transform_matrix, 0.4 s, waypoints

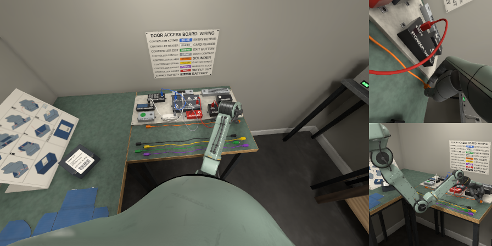R 697 -170 891, 3 -55 -84, 100 8 -2, 1, tips 19 42 149, 22 70 151, 8 54 76, -13 52 68. Base. Head 14 53. Camera 102 17 1568, 58 14 -80, 23 -97 0
matrix: -0.081 0.996 0.028 0.697 0.833 0.083 -0.547 -0.170 -0.547 -0.022 -0.837 0.891; gripper: 0.001; thumb: 0.019 0.042 0.149; index: 0.022 0.070 0.151; middle: 0.008 0.054 0.076; ring: -0.013 0.052 0.068
base: 0.000 0.000 0.000
head: 0.236 0.926

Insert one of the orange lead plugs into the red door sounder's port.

matrix: -0.087 0.996 0.017 0.711 0.832 0.082 -0.548 -0.164 -0.547 -0.033 -0.836 0.908; gripper: 0.000; thumb: 0.021 0.051 0.146; index: 0.023 0.059 0.148
head: 0.234 0.926
